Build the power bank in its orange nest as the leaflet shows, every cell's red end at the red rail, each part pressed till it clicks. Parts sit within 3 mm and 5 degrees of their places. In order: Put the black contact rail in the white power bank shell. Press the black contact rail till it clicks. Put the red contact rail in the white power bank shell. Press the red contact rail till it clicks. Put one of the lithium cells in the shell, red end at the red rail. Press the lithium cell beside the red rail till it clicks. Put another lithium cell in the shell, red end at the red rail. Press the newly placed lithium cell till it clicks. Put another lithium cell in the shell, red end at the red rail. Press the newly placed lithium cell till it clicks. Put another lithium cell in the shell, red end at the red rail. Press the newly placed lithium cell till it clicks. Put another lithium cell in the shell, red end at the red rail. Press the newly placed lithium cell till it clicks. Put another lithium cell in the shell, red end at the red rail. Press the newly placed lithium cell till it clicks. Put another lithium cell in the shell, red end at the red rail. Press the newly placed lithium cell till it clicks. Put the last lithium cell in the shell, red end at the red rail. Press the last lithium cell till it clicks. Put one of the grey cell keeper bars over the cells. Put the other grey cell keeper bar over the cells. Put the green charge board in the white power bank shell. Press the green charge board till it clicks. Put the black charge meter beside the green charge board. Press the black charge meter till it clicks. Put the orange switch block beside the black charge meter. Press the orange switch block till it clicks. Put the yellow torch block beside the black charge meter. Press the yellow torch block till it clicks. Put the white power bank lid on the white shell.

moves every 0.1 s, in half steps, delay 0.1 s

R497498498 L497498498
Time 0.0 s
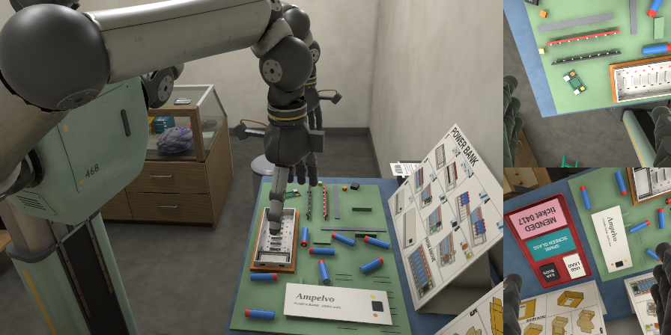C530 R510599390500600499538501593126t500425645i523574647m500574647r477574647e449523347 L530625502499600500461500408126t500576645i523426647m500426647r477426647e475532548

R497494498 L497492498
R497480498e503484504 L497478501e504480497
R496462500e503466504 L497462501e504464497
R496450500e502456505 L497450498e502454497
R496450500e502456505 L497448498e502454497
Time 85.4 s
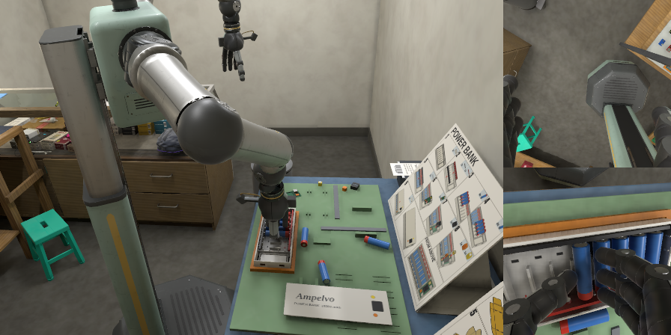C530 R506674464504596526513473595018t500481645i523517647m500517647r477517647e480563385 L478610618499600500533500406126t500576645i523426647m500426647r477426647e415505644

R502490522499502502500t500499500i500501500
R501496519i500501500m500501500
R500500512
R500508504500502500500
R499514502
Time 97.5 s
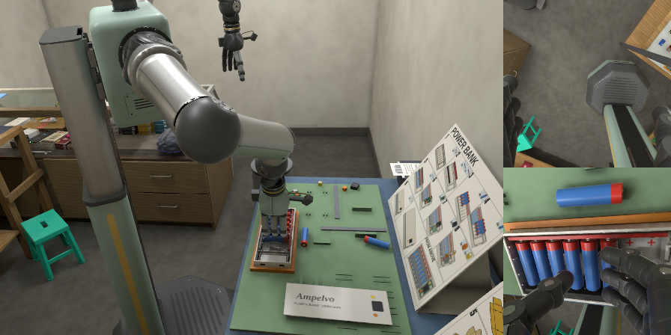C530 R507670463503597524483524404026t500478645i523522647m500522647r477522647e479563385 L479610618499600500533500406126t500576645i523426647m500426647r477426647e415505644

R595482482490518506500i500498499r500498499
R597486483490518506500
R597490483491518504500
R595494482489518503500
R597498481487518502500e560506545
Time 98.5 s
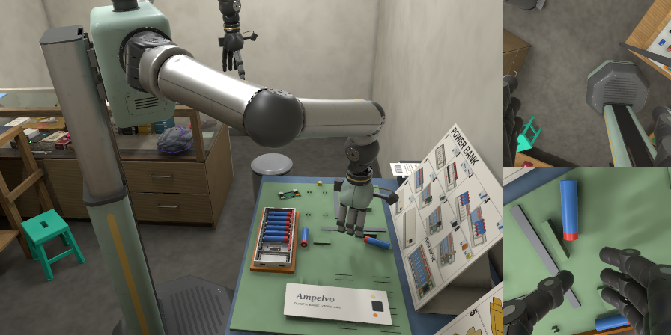C530 R558667453500600506453505412025t500478645i523521647m500521646r477521646e506568405 L479610618499600500533500406126t500576645i523426647m500426647r477426647e415505644

R550508489492508498500
R529502493494506499500
R511500497
R502498501
hold
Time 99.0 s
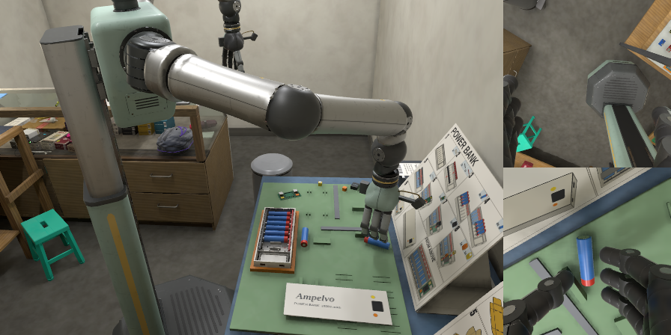C530 R571669450499600500446500416025t500478645i523521647m500521646r477521646e513570414 L479610618499600500533500406126t500576645i523426647m500426647r477426647e415505644

hold
R498518499499502497500
R497536501
R497538501
R498528499
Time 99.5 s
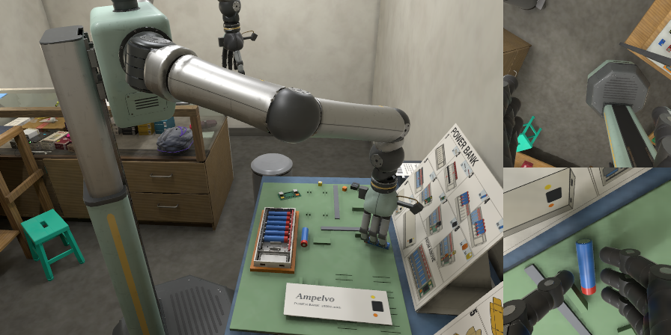C530 R571674451500600500445500416025t500478645i523521647m500521646r477521646e513571415 L478610618499600500533500406126t500576645i523426647m500426647r477426647e415506644

R497516501
R496508500
R497502501
hold
hold
R498500499t500504500i500497500m500497500r500497500
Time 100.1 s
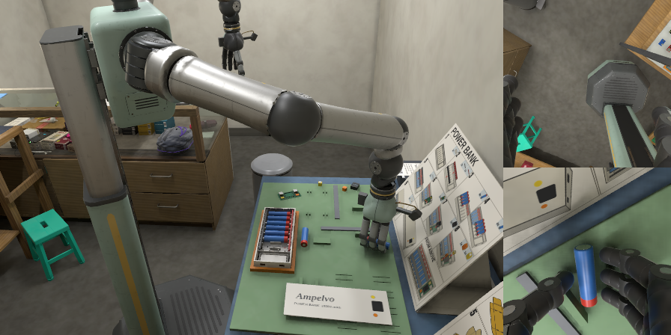C530 R571678451501600500445500416025t500478645i523521647m500521646r477521646e514574416 L478610618499600500533500406126t500576645i523426647m500426647r477426647e415505644

R498502499t500505500i500495500m500495500r500495500
R497502501t500505500i500495500
Rt500505500i500495500m500495500r500495500
Rt500505500i500495500m500495500r500495500
R498498499t500501500i500499500m500499500r500499500
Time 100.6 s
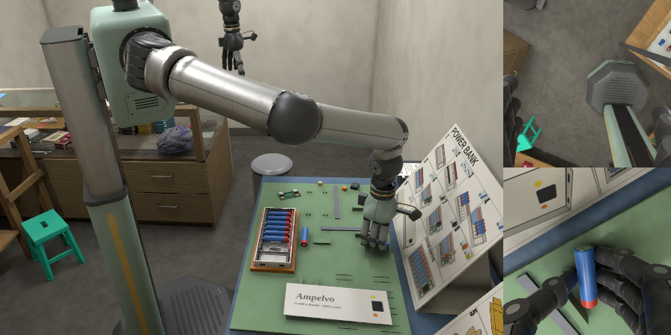C530 R571678451501600500445500416017t500482645i523516647m500516647r477517647e514574416 L478610618499600500533500406126t500576645i523426647m500426647r477426647e415505644

R497484498t500505498i500499499m500499499r500499499
R496468500500502500500t500509496i500497498m500497498r500497498
R486454501502514501500t500511495i500495498m500495498r500495498
R471452502503528502500
R455464503504548500500i500494498m500494498r500494498
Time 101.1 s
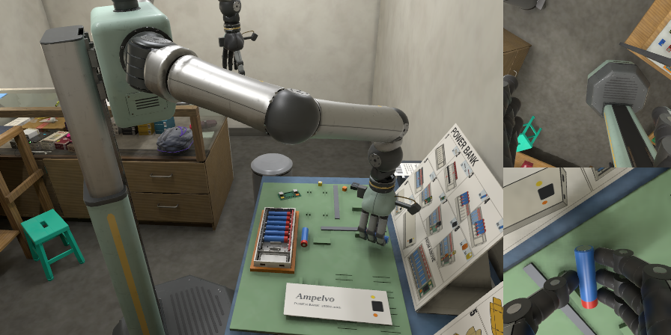C530 R570673451500600500442500419014t500484644i523515646m500515646r477516646e512571414 L479610618499600500533500406126t500576645i523426647m500426647r477426647e415505644

R442478502507568499500
R434488500508574502500t500509497e462494456
R433490502507576504500e460488457
R434490504509576505500
R432490503509576505500
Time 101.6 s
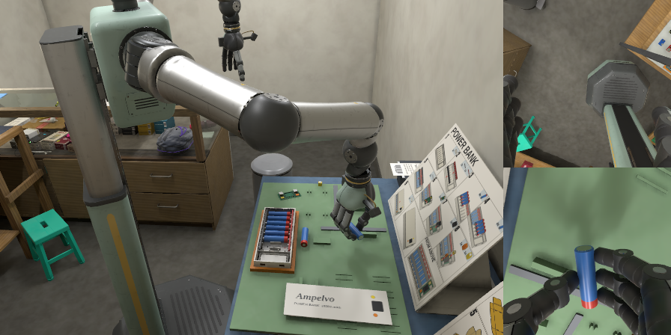C530 R555667451501600506406503465013t500484644i523515646m500515646r477516646e502569402 L478610618499600500533500406126t500576645i523426647m500426647r477426647e415505644

R435492503508576507500
R435494503510576508500
R435498503511576509500
R433500502511576509500
R433502502513574509500
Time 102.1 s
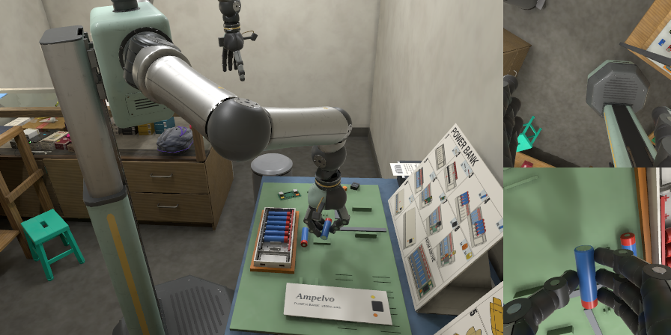C530 R536666452503599514409497542013t500484644i523515646m500515646r477515646e490566391 L478610618499600500533500406126t500576645i523426647m500426647r477426647e415506644

R433502502513574509500
R433506502512576511500
R435508503511574513500
R435508503512574516500
R435508503511574517500
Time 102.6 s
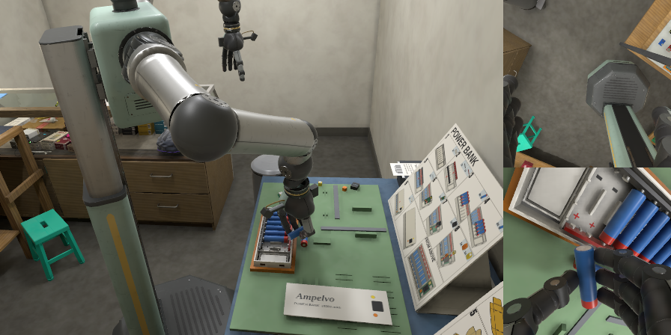C530 R520667452505598521452484586013t500484644i523515646m500515646r477515646e478561384 L478610618499600500533500406126t500576645i523426647m500426647r477426647e415506644

R440510501509566516500
R444508501507560516500
R458504502505544512500
R474502502502526508500
R488500500502512505500
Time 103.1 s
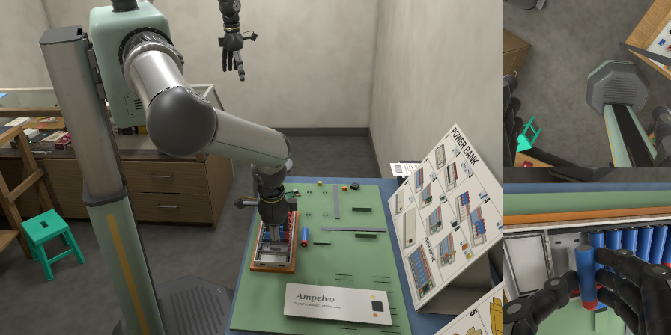C530 R505670453504597525511474596013t500484644i523515646m500515646r477515646e471557381 L478610618499600500533500406126t500576645i523426647m500426647r477426647e415506644

hold
hold
hold
R496506500
R496512500
R497514498
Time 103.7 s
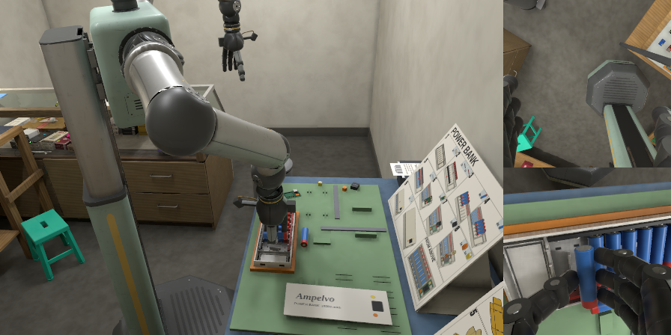C530 R504670453503597526515474595013t500484644i523515646m500515646r477515646e470557381 L478610618499600500533500406126t500576645i523426647m500426647r477426647e415506644

R498514499
R499510502
R499506502
hold
hold
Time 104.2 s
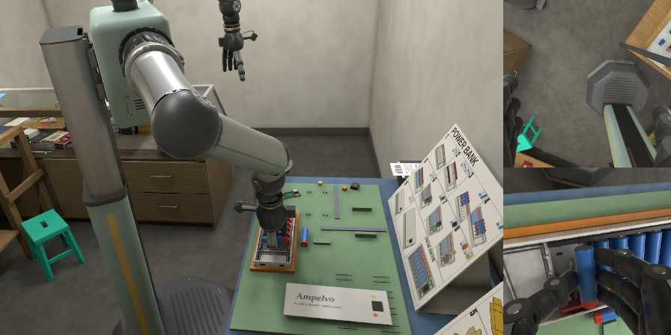C530 R504674453503597526515474595013t500484644i523515646m500515646r477515646e472558382 L479610618499600500533500406126t500576645i523426647m500426647r477426647e415506644

hold
Rt500505498i500497499m500497499r500497499
R498500499t500501500i500499500m500499500r500499500
Rt500499500i500501500m500501500r500501500
R497500501
Rt500499500i500501500m500502500r500502500
R497496501i500502500
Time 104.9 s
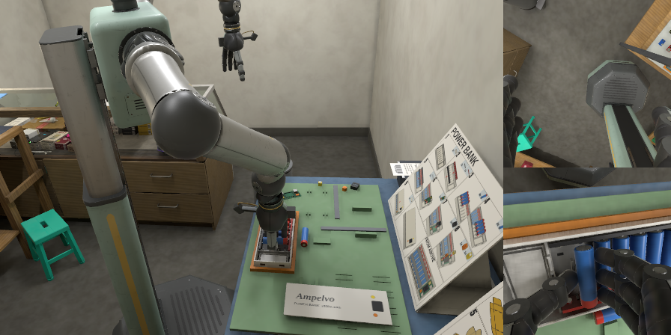C530 R504674453503597526515474595016t500482645i523516647m500516647r477517646e472559382 L478610618499600500533500406126t500576645i523426647m500426647r477426647e415506644

R498484503t500497500i500503500m500503500r500503500
R500476509i500504500m500503500
R501480519t500497500
R502490522498500499500
R501496519r500501500
